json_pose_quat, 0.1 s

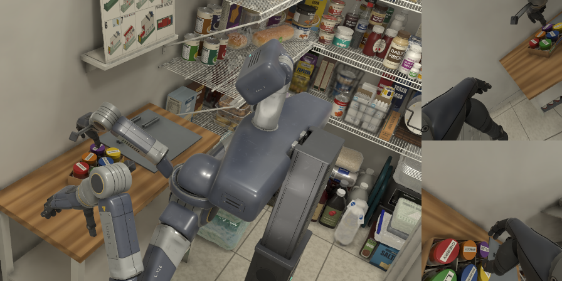R 610 -24 158, 5 -32 -95, 96 -23 13, 53, tips 12 13 124, 25 80 125, 6 80 126, -10 42 60, -22 40 55. L 331 344 241, 0 0 -100, -100 0 0, 96, tips 15 12 123, 21 -106 124, 4 -106 125, -13 -107 122, -28 -104 102. Base. Camera -225 932 1070, 32 -77 -56, -85 -49 18
{"right": {"position": [0.610, -0.024, 0.158], "rotation": [0.144, 0.781, 0.603, -0.079], "gripper": 0.053, "thumb": [0.012, 0.013, 0.124], "index": [0.025, 0.080, 0.125], "middle": [0.006, 0.080, 0.126], "ring": [-0.010, 0.042, 0.060], "little": [-0.022, 0.040, 0.055]}, "left": {"position": [0.331, 0.344, 0.241], "rotation": [0.002, 0.707, -0.707, 0.000], "gripper": 0.096, "thumb": [0.015, 0.012, 0.123], "index": [0.021, -0.106, 0.124], "middle": [0.004, -0.106, 0.125], "ring": [-0.013, -0.107, 0.122], "little": [-0.028, -0.104, 0.102]}, "base": [0.000, 0.000, 0.000]}

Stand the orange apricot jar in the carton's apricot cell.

{"right": {"position": [0.599, -0.044, 0.186], "rotation": [0.106, 0.788, 0.604, -0.062], "gripper": 0.051, "thumb": [0.015, 0.014, 0.124], "index": [0.024, 0.079, 0.125], "ring": [-0.010, 0.040, 0.064], "little": [-0.021, 0.039, 0.059]}}
